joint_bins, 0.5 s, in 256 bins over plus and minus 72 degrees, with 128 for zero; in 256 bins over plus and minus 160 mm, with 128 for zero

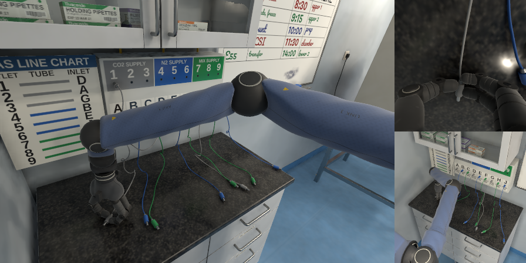R joints 97 -5 -119 57 -66 25 -59, 910 164 4, -4 6 -100, -83 -56 0, 5, tips 0 -15 157, 15 10 159, -15 14 159. Torso joints 684. Base. Camera 367 320 644, 60 -64 -47, -70 -71 7

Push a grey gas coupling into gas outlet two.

136 132 135 139 123 128 134 0 128 125 130 128 130 130 128 130 130 128 128 128 128
